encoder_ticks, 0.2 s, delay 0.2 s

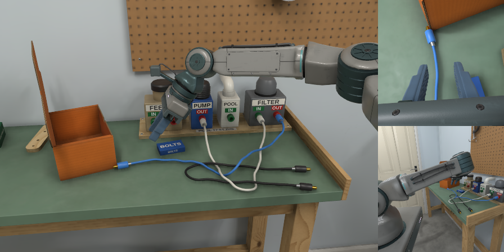R joints -14 75 78 72 -51 54 -37, 432 590 913, -22 53 -82, 92 39 0, 36. Torso joints 480. Camera -285 277 1333, 85 26 -46, 28 -96 -1
1884,2898,2933,2868,1464,2657,1628,36,480

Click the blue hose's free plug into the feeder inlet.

1784,2964,2949,2734,1484,2741,1464,36,480
